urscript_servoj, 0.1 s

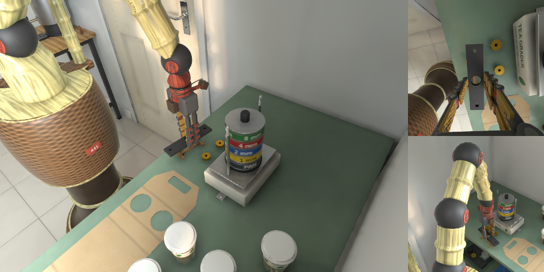R joints -23 26 23 108 0 22 127, 484 197 68, -1 0 -100, 97 -24 0, 39. Torso joints 248. Base. Camera 943 -265 675, -47 56 -69, 81 59 -7
servoj([-0.4068, 0.4506, 0.4099, 1.8893, 0.0018, 0.3921, 2.2158])
rq_move(179)
set_torso([0.248])
set_base([0.000, 0.000, 0.0000])

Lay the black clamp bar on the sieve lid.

servoj([-0.3866, 0.4003, 0.3613, 1.8747, -0.0002, 0.5073, 2.1799])
rq_move(202)
set_base([0.000, 0.000, 0.0001])
